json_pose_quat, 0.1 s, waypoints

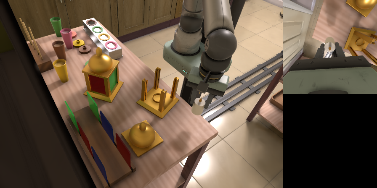R 388 406 109, 0 0 -100, 53 -85 0, 36. Camera 824 664 632, -41 -55 -73, -82 57 3
{"arm": {"position": [0.388, 0.406, 0.109], "rotation": [0.000, 0.962, 0.273, 0.001], "gripper": 0.036}}

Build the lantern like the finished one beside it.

{"arm": {"position": [0.403, 0.361, 0.166], "rotation": [0.001, 0.962, 0.273, 0.000], "gripper": 0.030}}
